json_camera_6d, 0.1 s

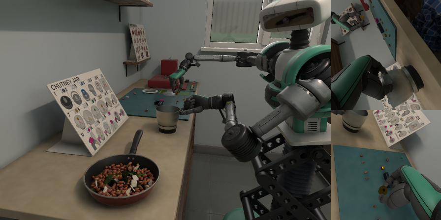R 69 -120 1423, -3 95 32, -82 16 -55, 11, tips 15 28 124, 15 64 126, 6 44 66, -10 42 59, -21 41 53. L 80 8 1092, -93 34 -14, 25 31 -92, 12, tips 16 -28 124, 16 -64 125, 7 -45 63, -10 -43 56, -22 -41 51. Base. Camera 1244, 3 -95 -32
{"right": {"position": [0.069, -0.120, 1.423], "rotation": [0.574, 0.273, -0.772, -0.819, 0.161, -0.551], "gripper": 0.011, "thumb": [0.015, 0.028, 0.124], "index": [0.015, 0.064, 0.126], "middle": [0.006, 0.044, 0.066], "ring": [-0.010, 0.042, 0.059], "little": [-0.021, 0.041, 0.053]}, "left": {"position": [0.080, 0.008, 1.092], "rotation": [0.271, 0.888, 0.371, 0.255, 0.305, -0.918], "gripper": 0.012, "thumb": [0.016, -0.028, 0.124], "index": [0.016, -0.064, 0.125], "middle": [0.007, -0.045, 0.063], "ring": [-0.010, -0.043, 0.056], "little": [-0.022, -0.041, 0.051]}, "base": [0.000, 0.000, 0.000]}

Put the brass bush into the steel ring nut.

{"right": {"position": [0.064, -0.143, 1.370], "rotation": [0.575, 0.269, -0.773, -0.818, 0.161, -0.552], "gripper": 0.000, "thumb": [0.016, 0.036, 0.122], "index": [0.016, 0.056, 0.123], "middle": [0.006, 0.044, 0.066], "ring": [-0.010, 0.041, 0.058], "little": [-0.021, 0.041, 0.053]}, "left": {"position": [0.080, 0.008, 1.092], "rotation": [0.271, 0.887, 0.374, 0.254, 0.309, -0.917], "gripper": 0.000, "thumb": [0.024, -0.065, 0.107], "index": [0.021, -0.031, 0.110], "middle": [0.007, -0.044, 0.063], "ring": [-0.011, -0.043, 0.056], "little": [-0.022, -0.041, 0.051]}, "base": [0.000, 0.000, 0.000]}
